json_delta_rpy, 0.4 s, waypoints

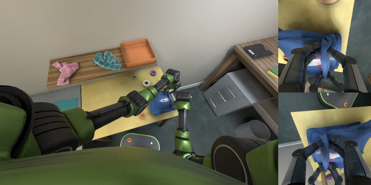R 424 -230 64, -1 25 -97, -41 88 23, 3, tips 0 -9 141, 12 12 144, -12 12 144. L 536 -188 65, -14 18 -97, 20 -96 -21, 10, tips 0 13 145, 12 -16 147, -12 -12 147. Base. Camera 96 7 876, 45 6 -89, 13 -99 0

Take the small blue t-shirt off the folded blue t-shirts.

{"right": {"position": {"x": -0.8, "y": 3.3, "z": -0.7}, "grip": 0.00, "thumb": {"thumb_x": 0.0, "thumb_y": 12.4, "thumb_z": -5.8}, "index": {"index_x": 0.0, "index_y": -12.0, "index_z": -4.9}, "middle": {"middle_x": 0.0, "middle_y": -11.8, "middle_z": -5.0}}, "left": {"position": {"x": -1.8, "y": 4.2, "z": -2.9}, "rotation": {"roll": 0.0, "pitch": 0.2, "yaw": 0.0}, "grip": 0.00, "thumb": {"thumb_x": 0.0, "thumb_y": -2.4, "thumb_z": 0.2}, "index": {"index_x": 0.0, "index_y": 7.6, "index_z": -0.6}, "middle": {"middle_x": 0.0, "middle_y": 10.5, "middle_z": -0.9}}, "base": {"forward": 0.0, "left": 0.1, "turn_left": 0.0}}
